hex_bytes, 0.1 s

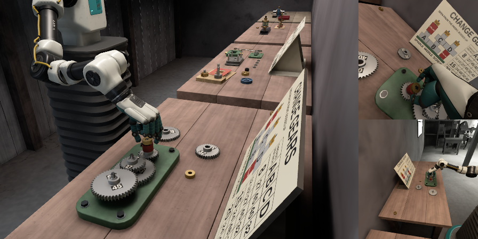R -103 406 715, 0 100 1, 97 0 -24, 24, tips 15 20 125, 15 73 126, 6 44 74, -10 40 66, -21 39 59. Base. Camera 1354, -1 44 90, 100 3 0

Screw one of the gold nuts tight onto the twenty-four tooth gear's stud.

7F380080080180481DD74800800800800800800800800800800800800800800800800800800
